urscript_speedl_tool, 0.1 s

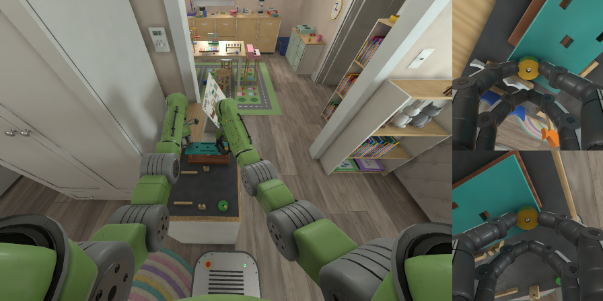R -9 629 495, -3 100 -7, 91 0 -42, 18, tips 19 -17 146, 18 17 145, -18 5 145, -18 -5 145. L -226 629 542, -6 100 -4, 54 -1 -84, 17, tips 19 17 146, 18 -16 146, -18 -4 146, -18 6 146. Base. Camera 750, -1 79 62, 100 1 0

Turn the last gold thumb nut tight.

speedl(in_tool([0.010, -0.043, 0.000, 0.16, -0.01, 2.10]), a=5) # right
rq_move(247) # right
set_thumb([0.000, 0.000, 0.000]) # right
set_index([0.000, 0.000, 0.000]) # right
set_middle([0.000, 0.000, 0.000]) # right
set_ring([0.000, 0.000, 0.000]) # right
speedl(in_tool([0.006, -0.033, -0.001, 0.23, -0.04, 2.20]), a=5) # left
rq_move(250) # left
set_thumb([0.000, 0.000, 0.000]) # left
set_index([0.000, 0.000, 0.000]) # left
set_middle([0.000, 0.000, 0.000]) # left
set_ring([0.000, 0.000, 0.000]) # left
set_base([0.000, 0.000, 0.00])
